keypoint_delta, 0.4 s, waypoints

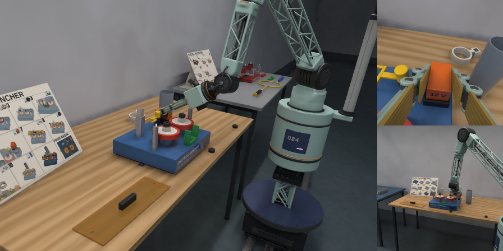R -71 451 1340, -75 55 37, 44 0 90, 43. Base. Camera 570, 3 36 93, 100 -9 0

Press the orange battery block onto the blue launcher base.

R499497500506504510498503492 B500500500
